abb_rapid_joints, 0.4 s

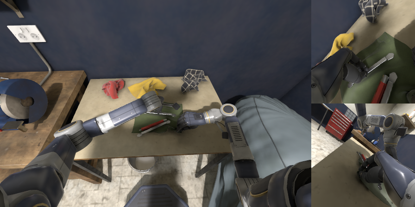R joints 63 27 -58 81 92 -96 -86, 411 -146 824, 0 53 -85, 2 85 53, 0, tips 16 47 123, 22 58 126, 4 44 124, -13 47 122, -28 49 109. L joints 10 55 -76 82 24 -72 53, 535 -49 826, 0 0 -100, -97 26 0, 0, tips 14 -38 124, 21 -45 124, 4 -47 123, -13 -48 121, -28 -49 109. Torso joints 545. Base. Head -3 50. Camera 111 -5 1402, 64 -3 -77, -5 -100 0
T_ROB_R: MoveAbsJ [62.6,27.3,-58.2,80.8,92.1,-96.0,-86.2], vmax, fine, tool0;
T_ROB_R: g_MoveTo 0.0;
T_ROB_R: Set_thumb [15.7,46.6,123.2];
T_ROB_R: Set_index [21.8,58.4,126.1];
T_ROB_R: Set_middle [4.4,44.0,123.9];
T_ROB_R: Set_ring [-12.6,47.1,122.0];
T_ROB_R: Set_little [-28.0,49.4,109.3];
T_ROB_L: MoveAbsJ [10.3,55.2,-76.5,81.7,24.4,-72.5,53.1], vmax, fine, tool0;
T_ROB_L: g_MoveTo 0.0;
T_ROB_L: Set_thumb [13.6,-37.5,123.7];
T_ROB_L: Set_index [21.0,-45.3,123.9];
T_ROB_L: Set_middle [4.3,-47.2,123.4];
T_ROB_L: Set_ring [-12.6,-47.8,121.3];
T_ROB_L: Set_little [-27.9,-49.2,108.8];
Set_torso [545.1];
Set_base [0.0,0.0,0.0];
Set_head [-3.1,49.9];

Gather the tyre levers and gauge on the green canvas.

T_ROB_R: Set_thumb [17.8,64.8,114.8];
T_ROB_R: Set_index [20.3,44.9,121.1];
T_ROB_R: Set_middle [4.2,40.8,122.2];
T_ROB_R: Set_ring [-12.6,47.6,121.9];
T_ROB_R: Set_little [-27.9,50.1,109.3];
T_ROB_L: MoveAbsJ [10.3,55.1,-76.5,81.7,24.3,-72.5,53.1], vmax, fine, tool0;
T_ROB_L: g_MoveTo 27.1;
T_ROB_L: Set_thumb [14.9,-24.0,124.4];
T_ROB_L: Set_index [20.9,-66.8,125.6];
T_ROB_L: Set_middle [4.3,-67.3,125.6];
T_ROB_L: Set_ring [-12.7,-67.1,121.2];
T_ROB_L: Set_little [-28.4,-66.0,109.3];
Set_base [0.2,0.0,0.0];
